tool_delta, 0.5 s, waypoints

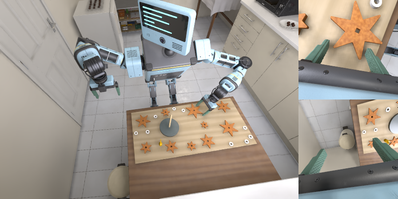R -259 617 475, 0 100 0, 99 0 14, 110. L 362 981 578, -48 86 -15, -32 -1 95, 86. Base. Camera 1769, -4 82 57, 100 5 0

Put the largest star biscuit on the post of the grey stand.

R500500500 L499500501500500500474
